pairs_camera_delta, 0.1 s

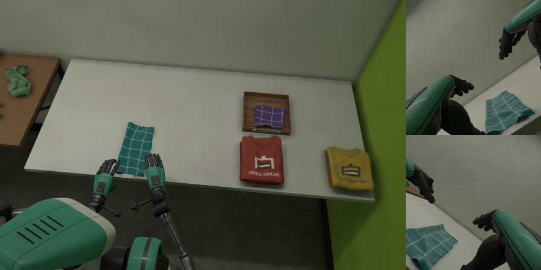R -229 146 1529, -21 -22 95, -13 -96 -25, 96, tips 15 -9 124, 21 102 125, 4 102 126, -13 102 121, -28 101 104. L -376 170 1533, 16 -25 95, -14 95 28, 95, tips 15 8 124, 21 -102 125, 4 -102 125, -12 -103 122, -28 -101 104. Base. Camera 2262, 2 -57 -82

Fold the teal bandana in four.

R: position x=-24 y=+22 z=+8 rotation rx=+3.7 ry=-0.5 rz=+0.4 grip=-1 thumb thumb_x=+0 thumb_y=+0 thumb_z=+1 index index_x=+0 index_y=+0 index_z=+0 middle middle_x=+0 middle_y=+0 middle_z=+0 ring ring_x=+0 ring_y=+0 ring_z=+0 little little_x=+0 little_y=+0 little_z=+0 | L: position x=-9 y=+6 z=+5 rotation rx=+2.9 ry=+3.5 rz=+4.4 grip=-1 thumb thumb_x=+0 thumb_y=+0 thumb_z=+0 index index_x=+0 index_y=-1 index_z=+0 middle middle_x=+0 middle_y=+0 middle_z=+0 ring ring_x=+0 ring_y=+0 ring_z=+0 little little_x=+0 little_y=+0 little_z=+0 | base forward=+0 left=+0 turn_left=+0.0
